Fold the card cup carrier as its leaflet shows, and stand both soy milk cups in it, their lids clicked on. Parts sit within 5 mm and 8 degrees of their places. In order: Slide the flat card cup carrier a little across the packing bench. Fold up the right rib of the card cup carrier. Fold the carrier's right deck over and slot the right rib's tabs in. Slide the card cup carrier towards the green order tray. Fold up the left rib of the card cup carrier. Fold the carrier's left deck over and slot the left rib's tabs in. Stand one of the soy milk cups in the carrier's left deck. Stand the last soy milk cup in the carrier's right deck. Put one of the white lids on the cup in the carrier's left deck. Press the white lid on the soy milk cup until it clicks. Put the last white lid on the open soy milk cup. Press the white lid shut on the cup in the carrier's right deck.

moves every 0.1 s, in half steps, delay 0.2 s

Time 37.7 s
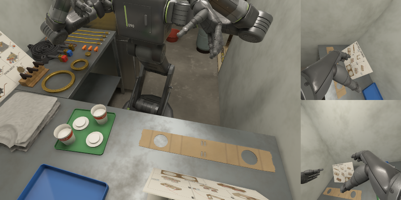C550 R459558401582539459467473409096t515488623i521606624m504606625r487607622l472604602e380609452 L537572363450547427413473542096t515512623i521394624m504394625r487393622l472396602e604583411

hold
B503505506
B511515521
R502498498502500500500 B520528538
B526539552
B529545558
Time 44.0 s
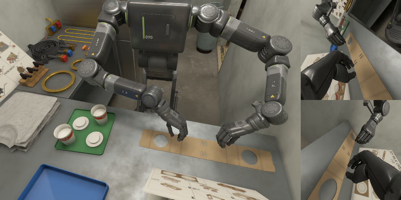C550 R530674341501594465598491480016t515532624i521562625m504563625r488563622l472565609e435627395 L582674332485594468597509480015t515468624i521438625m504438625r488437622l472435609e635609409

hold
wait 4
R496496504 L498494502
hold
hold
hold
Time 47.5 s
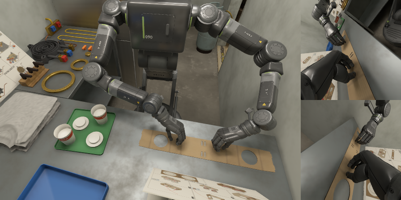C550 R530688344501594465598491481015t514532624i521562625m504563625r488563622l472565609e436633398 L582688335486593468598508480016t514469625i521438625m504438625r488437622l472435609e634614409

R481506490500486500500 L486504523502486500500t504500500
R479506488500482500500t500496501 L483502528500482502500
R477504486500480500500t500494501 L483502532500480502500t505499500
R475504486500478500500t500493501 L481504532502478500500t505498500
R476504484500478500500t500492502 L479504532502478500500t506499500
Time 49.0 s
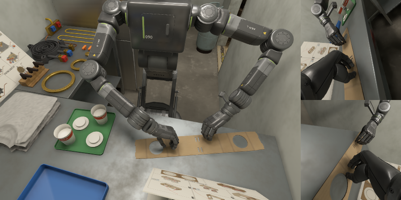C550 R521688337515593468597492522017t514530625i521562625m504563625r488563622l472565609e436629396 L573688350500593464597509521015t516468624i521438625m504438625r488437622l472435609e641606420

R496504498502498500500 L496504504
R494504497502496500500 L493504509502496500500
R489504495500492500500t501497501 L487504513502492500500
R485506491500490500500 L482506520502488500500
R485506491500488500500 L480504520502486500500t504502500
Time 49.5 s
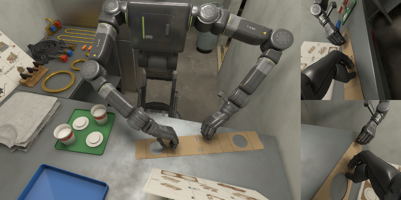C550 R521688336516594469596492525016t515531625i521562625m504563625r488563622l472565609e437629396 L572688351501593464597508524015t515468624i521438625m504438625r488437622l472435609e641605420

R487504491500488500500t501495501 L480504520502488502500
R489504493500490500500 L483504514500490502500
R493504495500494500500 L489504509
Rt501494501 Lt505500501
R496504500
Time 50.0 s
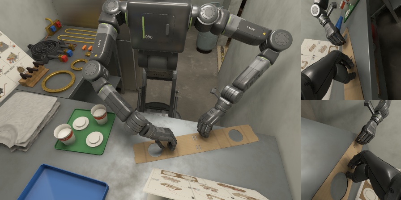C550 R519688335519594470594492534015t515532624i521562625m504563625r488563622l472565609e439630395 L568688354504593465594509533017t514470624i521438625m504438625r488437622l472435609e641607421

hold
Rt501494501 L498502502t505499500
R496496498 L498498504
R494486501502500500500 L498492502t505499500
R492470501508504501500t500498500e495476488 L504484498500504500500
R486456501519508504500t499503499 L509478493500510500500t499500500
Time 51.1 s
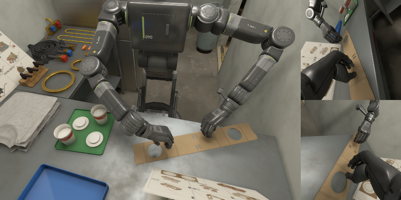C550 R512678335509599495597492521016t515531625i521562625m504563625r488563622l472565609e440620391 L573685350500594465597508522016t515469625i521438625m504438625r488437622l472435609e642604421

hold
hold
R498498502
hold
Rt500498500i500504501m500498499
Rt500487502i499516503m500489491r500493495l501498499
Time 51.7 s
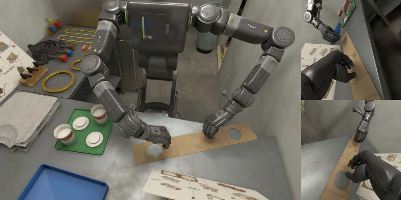C550 R510676335507600501598493518016t515531624i521562625m504563625r488563622l472565609e441619390 L573685350498594465598509518016t515469625i521438625m504438625r488437622l472435609e642604421

Rt500472502i497530502m501480472r502480480l505485491
Rt500465499i495534498m502486461r502478462l507475474
Rt500470496i495525495m501494467r504488456l505478458
Ri497513496m501501479r501498468l502492463
Rm500500490r500501488
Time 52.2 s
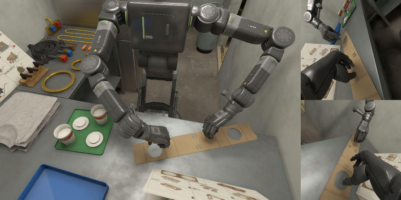C550 R511676335507600501598493518061t515495625i516600626m506543584r491539582l479538581e441619390 L573685350498594465598508518016t515469625i521438625m504438625r488437622l472435609e642604420

Rr499500495l501501495
Rr499500497l500501498
Rr500500498
hold
hold
Re502494496
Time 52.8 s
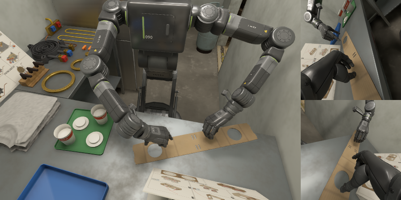C550 R510676335507600501598493518071t515488623i515604624m506543575r490540566l478539560e441619390 L573685350498594465598509518016t515469625i521438625m504438625r488437622l472435609e642604420

Re501484492
Re499474490
R498498502500500500500e499470492
Rt500506502i500498501e503472492
R494498501t500513501i500493501
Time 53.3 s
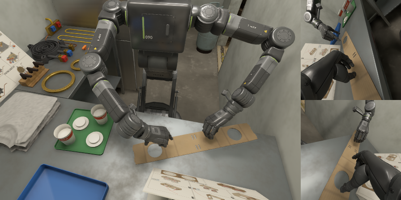C550 R511676335507600501598493518071t515488623i515604624m506543575r490540567l478539560e441614389 L573685350498594465598509518016t515469625i521438625m504438625r488437622l472435609e642604421

R490500499t500515500i500488501
R480506496t500512496i500487497 L498500502
R473508493500498498500t500510490i500488491
R469508491t501512484i501488484 L498500502
R469508491502498498500t501510490i500493492 L498500502
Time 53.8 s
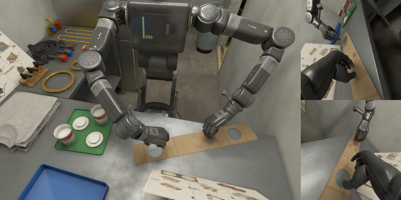C550 R507678334507600501598493519043t515507620i515586621m506543575r490540567l478539560e440613389 L573685350498594465598509518016t515469625i521438625m504438625r488437622l472435609e642604420

R467510491502500498500t500508499i501491496m501500498r500501498l501500499 L498502502
R469510493500500498500t500501497i500499496m501500500r500501500l501500500 L498504502
R469508491t499503498i500497498m500500499r500500499l500500499 L498504502
R469508491500498498500t500511496i501491498m500500497r500500497l500500498 L498502502
R469510491t500498498i500501498m500500501r499500500l500500501 L498502502
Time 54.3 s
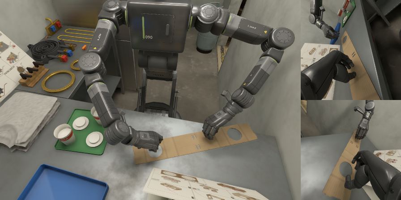C550 R499681331509600502598491520027t516518609i516576609m506543574r490540566l479539559e440615389 L573686350498594465598509518016t515469625i521438625m504438625r488437622l472435609e642604420

R469512491t501496498i500503498m500500502r500500501l500500501 L498504502
R471512493t500493500i499507499r500500502 L498504502
R476512496t500497500 L498504502
R476512498 L496504502
R476512496 L496502502
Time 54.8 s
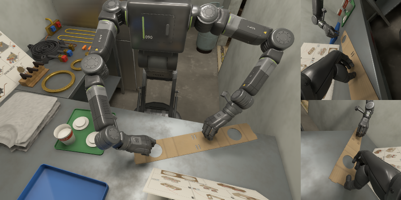C550 R492684329510600502597490520029t516517607i516578608m506543574r490540566l478539559e443617390 L574688349498594465598509518016t515469625i521438625m504438625r488437622l472435609e641605420

R478514496500500502500 L498502502
R480518498 L500504502
R484522500 L498504502
R490528499498500502500 L498506502t501500500
R496524500
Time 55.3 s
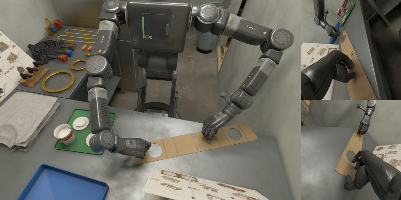C550 R486689328509600502597491520030t516516607i516578608m506543574r490540566l478539559e448619389 L573688350498594465598508518015t514468624i521438625m504438625r488437622l472435609e641605419

R500518504500500502500
R500512504500500502500 L498506500
R500508502e524502500 Lt502501500
Re522502500 Lt502502500
R500504502
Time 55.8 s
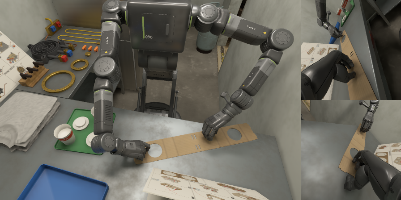C550 R486694328507600502598493520029t516517607i516578608m506543574r490540566l478539559e456621390 L574689350499594465598508518015t514467624i521438625m504438625r488437622l472435609e641606419

Rt499499500 L496506500500500500500
hold
hold
R502504502 Lt502502501
R506504501 Lt502497500i500502500m500501500
R512502503e492502501 Lt502492498i500504499m500502499
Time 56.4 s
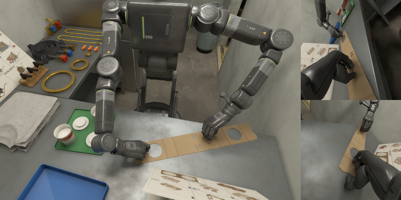C550 R486694328507600501598493520029t516516607i516578608m506543574r490540566l478539559e458621389 L573689350499594465598508518015t514469624i521438625m504438625r488437622l472435609e641606419

R514500503e484502502 Lt502491498
R510492503501500492500e484500500 Lt501495499i500503499m500501500
R506478503503500486500e484498500 Lt500506502i500497501m500498501
R504454504506500477500e470494497 L502504504
R509438505507500471500e460490498 Lt499508502i500494502
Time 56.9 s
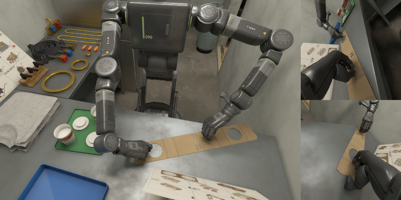C550 R489693328510599502597490520030t516516607i516578608m506543574r490540566l478539559e455621389 L573689349498594465598509518005t516461622i521442624m504440625r488437622l472435609e641606419

R511430505507500469500e460490500 Lt500508502i501493502
R517426504505500467500e466490501 Lt500509502i501493502
R521430508507500467500e474494503 Lt500508502i501494501
R527432509507500469500t500501500e478498500 Lt500508502i501494501
R529436509505500473500e474500501 Lt501508502
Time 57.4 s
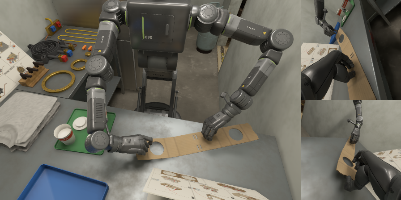C550 R493676329536593507591464519031t516515607i516578608m506543574r490540566l478539559e445618389 L573689349498594465598509518013t515466624i521439625m504438625r488437622l472435609e641606419

R529442509504500480500e474502503
R507456507e471504507 Lt501509502
R481476508500500500500 Li500498501
R455512511499500510500 Lt501509502i499499501
R445546516498500516500 Lt502509502
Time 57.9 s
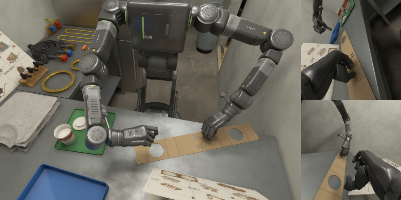C550 R499661331551585511584448517030t515516607i516578608m506543574r490540566l478539559e437618391 L573689350498594465598509518015t514467624i522436626m504438625r488437622l472435609e641606419

R447572517496500519500 Lt502509501i499500500
R456584519496500519500
R470586519496500519500
R482580518496500517500 Lt503509502i501501500
R489560513497500512500
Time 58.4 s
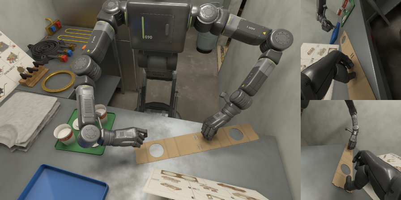C550 R486678335537592508590462519030t515516607i516578608m506543574r490540566l478539559e431624395 L573689350498594465598509518017t514469624i520436626m504438625r488437622l472435609e641606419

R495540509499500508500 Lt503508502i501502500
R498516504 Li500502499
Lt503508502
hold
hold
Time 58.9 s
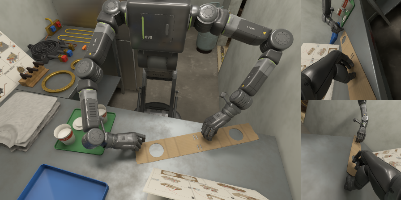C550 R483690337530595507593469519030t516516607i516578608m506543574r490540566l478539559e432627396 L573688349498594465598509518016t514469624i521438625m504438625r488437622l472435609e641606419

hold
hold
R502498500
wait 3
R502500498498500502500 Lt504508501
R503502494499500506500
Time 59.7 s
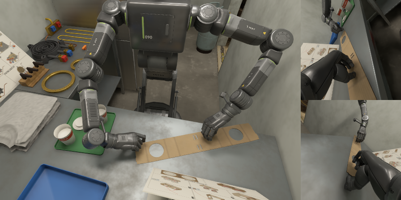C550 R484689337530595507593469519030t516516607i516578608m506543574r490540566l478539559e432627396 L573688349498594465598509518015t515468624i521438625m504438625r488437622l472435609e641606419

R507504487499500508500 Lt504508502
R511506485497500512500
R512508483497500514500
R510506483497500514500
R510506483495500515500
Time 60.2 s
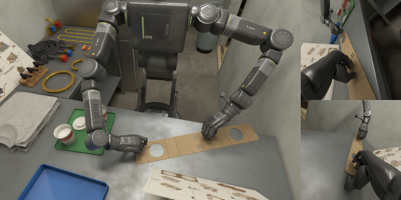C550 R486691333521598505596478520030t516516607i516578608m506543574r490540566l478539559e439625393 L573688349499594465598508518015t515468624i521438625m504438625r488437622l472435609e641606419

R510508483495500515500
R510508481497500512500
R511506485497500512500 Lt504509501
R516506494497500508500
R514504499498500504500
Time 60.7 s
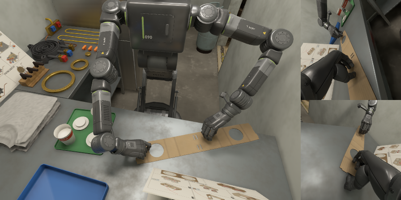C550 R488693329509600502597491520030t516516607i516578608m506543574r490540566l478539559e454622390 L573688349498593465598509518015t515468624i521438625m504438625r488437622l472435609e641606419

R510498503502500498500
R508488503503500490500 Lt504509502
R508466503504500481500
R508446503505498473500
R510430503505500469500t500501499
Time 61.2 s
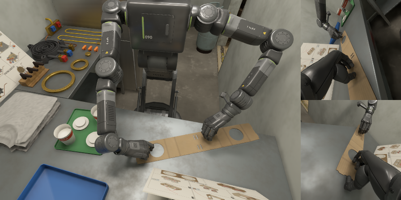C550 R491691328513599503597486520031t516515608i516578608m506543574r490540566l478539559e456621389 L573688349499594465598508518018t515471624i521438625m504438625r488437622l472435609e641606419

R515428505507500467500 Lt505505501
R519426506507500467500 Lt505503501
R527428507507500467500 Lt505502501
R533432511507500469500t500502499e476498502 Lt505500501
R537438512506500475500e476498500 Lt506500501
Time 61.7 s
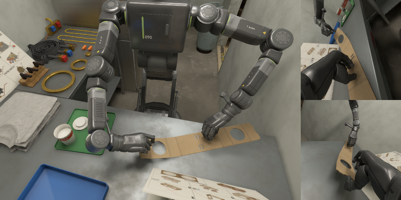C550 R496671329541591508589458518031t516515607i516578608m506543574r490540566l478539559e446620390 L573688349499594465598508518020t514473625i521438625m504438625r488437622l472435609e641606419

R521452512505500485500e470500505 Lt506499500
R495472511502500496500e466502505 Lt506498500
R463506510499500506500t500499500e461504510 Lt506498500
R443540514497500514500
R441570518496500519500 Lt506498500
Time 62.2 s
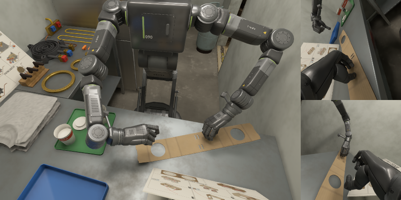C550 R498662332549587510585450518029t516517606i516578608m506543574r490540566l478539559e437619391 L574688349499593464598508518018t515471625i521438625m504438625r488437622l472435609e641605420

R452584519496500520500
R466590519496500519500 Lt506497500
R478586516496500517500 Lt506496500
R487564513497500512500 Lt506495499
R495540509499500508500
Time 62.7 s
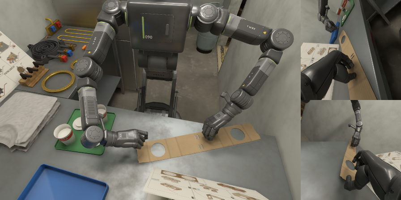C550 R486684336534594507592465519029t516517607i516578608m506543574r490540566l478539559e432626396 L574688349499593464598508518018t515471625i521438625m504438625r488437622l472435609e641605420

R498518504 Lt506495499
R498504500
Lt506495499
R498498500
R500498500500500502500 Lt506494499
R506502501499500506500
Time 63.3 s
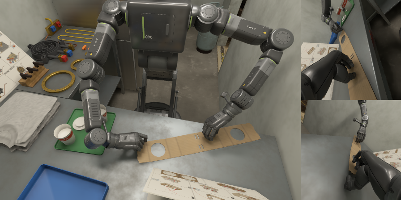C550 R486690337530595507593469519029t516517607i516578608m506543574r490540566l478539559e433628396 L574688349499593464598508518017t515470625i521438625m504438625r488437622l472435609e641605420

R515508505497500512500e494492497
R527510507496500517500 Lt506495499
R537508506496500519500
R537500508496500520500
R529490507495500527500
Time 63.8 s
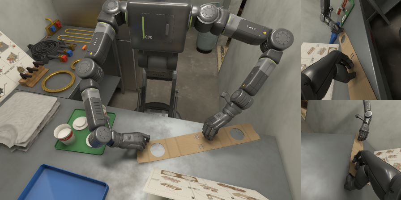C550 R490691338521598505596479520029t516517607i516578608m506543574r490540566l478539559e433626395 L574688349499593464598508518015t515469624i521438625m504438625r488437622l472435609e641605420

R517490504491500533500 Lt505495499
R512496503492500539500
R513500505492500541500e524456478
R517500504490498543500
R521498506490498545500
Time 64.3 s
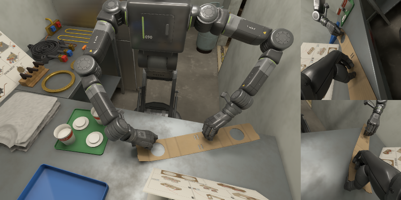C550 R494690339492600499598508520030t516515607i516576607m506543574r490540566l478539559e435618392 L574688349499594465598508518015t515468624i521438625m504438625r488437622l472435609e641605419

R525498508492500541500 Lt505496499
R533496509493500535500i499504502
R539496510494500525500t498502499
R541498510499500506500 Lt505497500
R541502510503498490500i499504501
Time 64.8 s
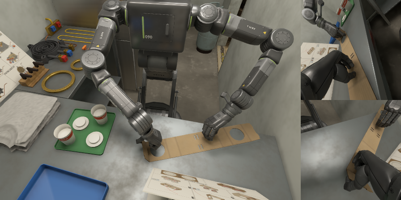C550 R499689339459591492589542518030t517515607i516576607m506543574r490540566l478539559e447610387 L574688349499594465598508519014t515467624i521438625m504438625r488437622l472435609e641605419

R535508509506498475500t499502499
R531510509509500465500 Lt505498500
R525512508510500459500
R517510504508500459500t500502499i500499500
R508508503507500469500i500498499e483528512 Lt505498500
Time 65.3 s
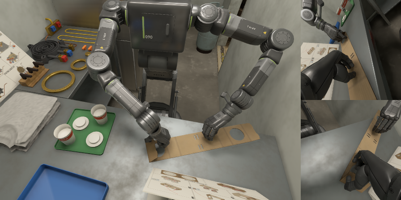C550 R508691342475597495595525520031t515516607i516580608m506543574r490540566l478539559e446617389 L574688349499594465598508518014t515468624i521438625m504438625r488437622l472435609e641605419

R504506502504500480500
Lt505499500
R498502500502500496500
Rt500499500
hold
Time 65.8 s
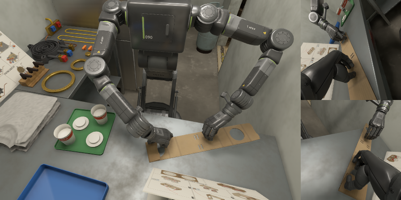C550 R511692342495600499598505520028t516518606i516578608m506543574r490540566l478539559e443621391 L574688349499593464598508518014t515468624i521438625m504438625r488437622l472435609e641606419

R498502502500500500500
hold
Rt501499500 Lt505500500
Rt501498500
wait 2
R494500501499500508500t501498500
R488498499496500520500
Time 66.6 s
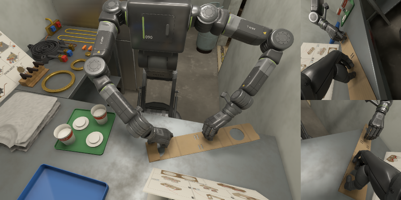C550 R512692342495600499598505520029t516517607i516578608m506543574r490540566l478539559e443621391 L574688349499593465598508518015t515468624i521438625m504438625r488437622l472435609e641606419

R482492498494500537500 Lt505500500
R473488495491500547500
R463486492490500543500
R453484491493500531500
R457476492500500502500e472478499
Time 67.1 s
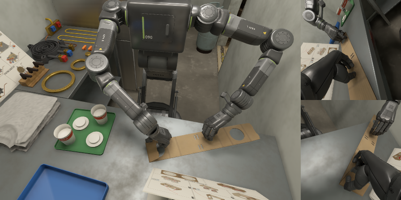C550 R506690341467594493592533519031t516515607i516578608m506543574r490540566l478539559e448613387 L574688349499593465598508518015t515468624i521438625m504438625r488437622l472435609e641606419

R467468495506500475500t500501500 Lt505501501
R480462496510500455500
R488462499513500444500
R492464499512500440500
R494468499512500440500
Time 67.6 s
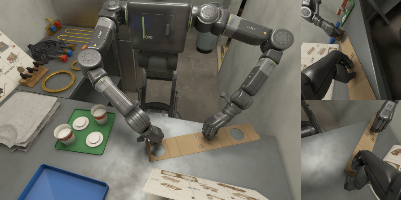C550 R498683340481598496596519520030t516516607i516578608m506543574r490540566l478539559e434613390 L574688349499593465598508518016t515469624i521438625m504438625r488437622l472435609e641606419

R494472499512500440500 Lt505500500
R494476501512500442500e492542519
R496482500510500457500
R498488500505502473500
R500494502503500488500
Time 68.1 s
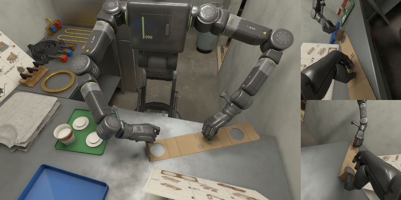C550 R499675340534594507592466519030t516516607i516578608m506543574r490540566l478539559e429624396 L574688349499594465598508518015t515469624i521438625m504438625r488437622l472435609e641606419

hold
hold
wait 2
Rt500499501i500501502
Rt501496508i500506510m499501511r500499505l501499501
Rt501487515i502517516m498512532r499501525l502497513
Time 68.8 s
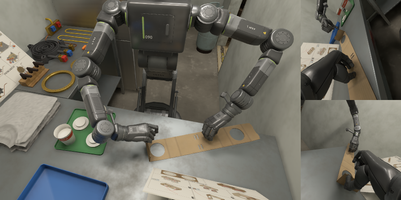C550 R499674340541591509589458519030t516516607i516578608m506543574r490540566l478539559e429626396 L574688349499594465598508518015t515469624i521438625m504438625r488437622l472435609e641606419

Rt498478514i503520513m498539546r496526550l499509538 Lt505500501
Rt499478507i505515506m499558536r497558548l493541546
Rm500541517r499557526l492564526
Rt500495499i502504499m500522501r501539504l492551504
Rt499498499i501503499m500511499r501518498l500523495
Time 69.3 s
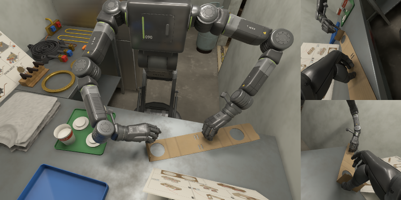C550 R499674340541591509589458519090t516491624i520602625m504590626r487580623l475564607e429625396 L574688349499593465598508518015t515468625i521438625m504438625r488437622l472435609e641606419

Rl501507497
Rm500504500l501504497 Lt504501500
R500502500t500510502i500491502m500494500r500496500l500497502
R500510502502500498500m500489500r500490500
R502520502502500496500i500493501m500495500r500490500l500496502
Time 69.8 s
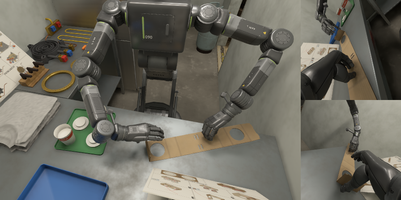C550 R499674340541591509589458519096t515489623i521605624m504606625r488607622l472602604e430626396 L574688349499594465598508518015t515468624i521438625m504438625r488437622l472435609e641606419

R502530502501500494500i500497500m500496500r500496500
R506536501501500494500t500506501m500499500r500498500
R508532503501500494500t500499500i500501500m500499500r499500500
R510524503t500503500i500499500m500499500r499499500
R514510503t500510501i500494501m500497500
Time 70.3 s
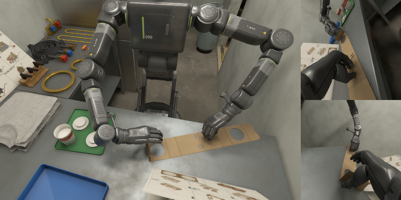C550 R501681340545589510587454518081t515501625i521595626m504597625r488597622l472597606e435630396 L574688349499594465598508518016t515469624i521438625m504438625r488437622l472435609e641606419

R517496504500500498500t500518501i500490501m500495500
R515480505501500494500t499496499i500502499m500499500
R517464504501500488500m500502500
R521450506502500484500t499495499i500506499 Lt504498500
R523440506504500481500m500501500e486494501 Lt505497500
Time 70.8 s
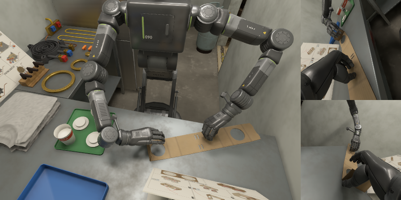C550 R504681341548587510585451518079t515499625i521592626m504594625r487596622l472597606e436631397 L573688349499594465598508518018t515471625i521438625m504438625r488437622l472435609e641605419

R531430507504500478500t499504501e488492499
R541426510504500478500t499507501 Lt505497500
R556426513504500480500t499510501
R566436516504500483500t500509501 Lt505496500
R572448517503500490500t500507501
